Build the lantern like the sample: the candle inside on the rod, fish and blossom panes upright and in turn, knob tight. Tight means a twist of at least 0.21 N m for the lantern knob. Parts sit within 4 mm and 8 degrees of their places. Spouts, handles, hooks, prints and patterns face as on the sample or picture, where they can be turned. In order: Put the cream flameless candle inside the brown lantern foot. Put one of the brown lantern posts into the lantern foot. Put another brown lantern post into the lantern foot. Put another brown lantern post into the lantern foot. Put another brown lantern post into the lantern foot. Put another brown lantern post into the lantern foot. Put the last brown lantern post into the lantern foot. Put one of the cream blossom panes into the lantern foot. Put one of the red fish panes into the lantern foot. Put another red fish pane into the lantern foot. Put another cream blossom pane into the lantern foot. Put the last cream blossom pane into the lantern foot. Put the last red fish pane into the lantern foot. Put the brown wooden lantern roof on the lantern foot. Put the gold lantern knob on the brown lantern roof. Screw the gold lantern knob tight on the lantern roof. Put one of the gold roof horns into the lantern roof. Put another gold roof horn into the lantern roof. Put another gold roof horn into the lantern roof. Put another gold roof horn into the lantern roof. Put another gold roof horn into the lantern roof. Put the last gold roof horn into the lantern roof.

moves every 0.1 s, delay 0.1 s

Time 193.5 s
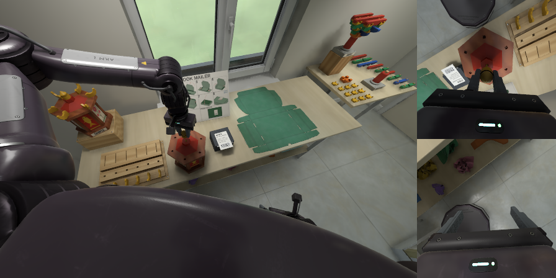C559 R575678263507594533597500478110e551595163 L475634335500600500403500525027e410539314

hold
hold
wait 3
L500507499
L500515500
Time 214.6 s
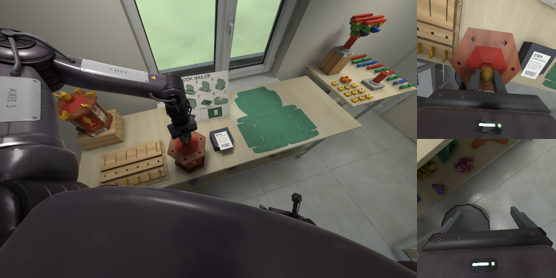C559 R575678264507594533597500478110e551595164 L475647335500600500588500547027e414542316

L500500500500553500500
L500500500500553500500e500497500
L500500500500553500500
L500500500500553500500e499500500
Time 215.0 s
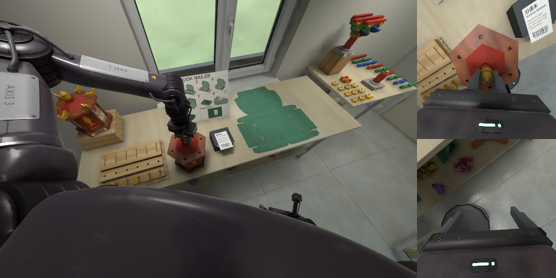C559 R575678264507594533597500478110e551595164 L475647335500600500592500460027e415539316

L500500500500553500500
L500500500500553500500
L500500499500553500500e498504500
L500500499500553500500
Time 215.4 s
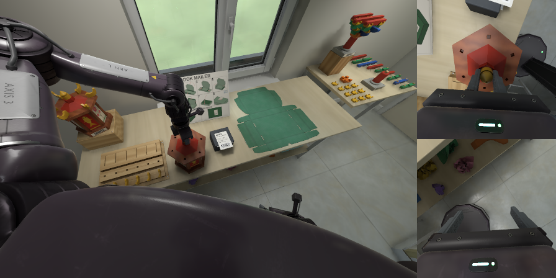C559 R575678264507594533597500478110e551595164 L475647335500600500544500410027e416538317

L500500499500553500500
L500500499500553500500e499501500
L500500499500553500500
L500500499500553500500
